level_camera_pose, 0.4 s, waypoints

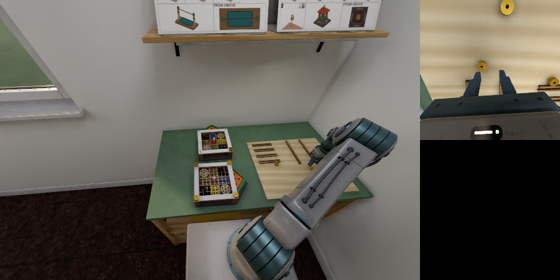R 601 701 490, 0 100 1, -99 0 -15, 38. Base. Camera 773, 0 72 70, 100 0 0
R650675372500600501401500485038 B500500500

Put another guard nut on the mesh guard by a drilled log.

R656679371500600501402500479038
